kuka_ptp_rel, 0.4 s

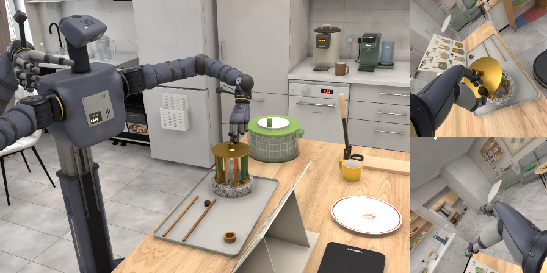R joints 86 64 -28 119 39 -95 124, 517 -380 647, 95 29 -13, 30 -95 5, 96, tips 15 -12 123, 21 106 124, 4 106 125, -13 107 122, -28 104 102. L joints 97 71 -101 92 122 -63 -56, 518 338 197, 0 1 -100, -37 93 1, 32, tips 16 -23 124, 24 -70 125, 7 -71 125, -10 -42 59, -22 -40 54. Torso joints 792. Camera 1409 -892 866, -60 70 -40, 77 63 -6

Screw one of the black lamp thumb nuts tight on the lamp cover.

R: PTP_REL {A1 0.01, A2 0.00, A3 0.01, A4 0.13, A5 0.00, A6 -0.10, A7 0.06}
L: PTP_REL {A1 6.93, A2 5.74, A3 -7.21, A4 15.29, A5 -29.45, A6 12.40, A7 53.35}
L: GRIP(32.9)
L: SET_ring({ring_x 0.1, ring_y 0.6, ring_z 3.2})
L: SET_little({little_x -0.2, little_y 0.2, little_z 1.7})
